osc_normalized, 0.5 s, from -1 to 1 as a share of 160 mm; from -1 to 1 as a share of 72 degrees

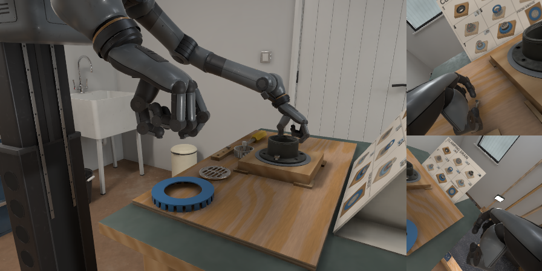R 482 -203 204, 1 0 -100, 99 16 0, 9, tips 17 29 107, 25 64 109, 6 44 75, -13 40 67. L 571 443 30, -7 -13 -99, -100 3 6, 11, tips 18 -27 107, 26 -65 108, 6 -44 74, -13 -40 65. Base. Camera 690 -535 319, -41 87 -27, 91 42 0

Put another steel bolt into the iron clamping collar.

[0.000, 0.000, 0.000, 0.000, 0.000, 0.000, 0.81, 0.000, 0.000, 0.000, 0.000, 0.000, 0.000, 0.000, 0.000, 0.000, 0.000, 0.000, 0.000, -0.009, 0.018, 0.000, 0.207, 0.075, 0.589, 0.73, 0.000, 0.000, 0.000, 0.000, 0.000, 0.000, 0.000, 0.006, 0.004, 0.000, -0.006, 0.004, 0.000, 0.000, 0.000]
